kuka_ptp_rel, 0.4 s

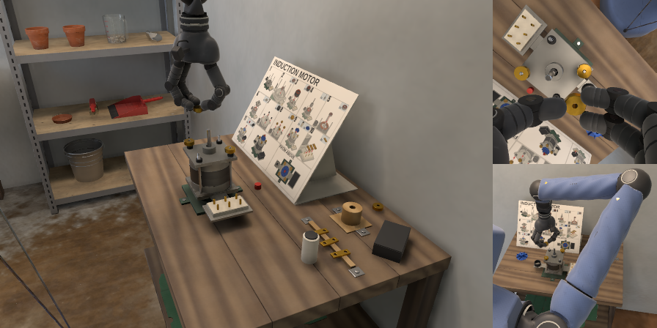R joints 128 21 -115 115 -66 29 47, 650 -15 226, -1 0 -100, -70 71 1, 14, tips 0 -21 159, 15 15 161, -15 16 161. Torso joints 626. Base. Camera 481 -882 542, 28 84 -47, 95 -31 0

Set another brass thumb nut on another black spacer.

PTP_REL {A1 -3.43, A2 -1.47, A3 -3.15, A4 -4.66, A5 1.86, A6 -2.37, A7 -7.59}
GRIP(0.0)
